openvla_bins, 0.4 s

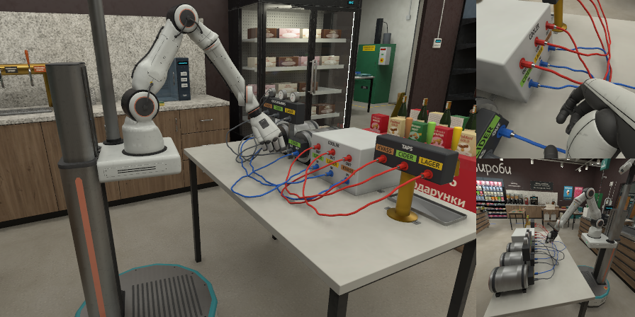R 188 -54 1529, 32 62 72, 42 59 -69, 26, tips 23 34 158, 23 100 159, 8 61 106, -14 58 92, -31 56 83. Base. Camera 1362, -1 -95 -32

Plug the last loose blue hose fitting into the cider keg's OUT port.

75 116 89 128 128 128 80 129 124 138 128 133 138 128 128 128 128 128 128 128 127 128 128 128 128
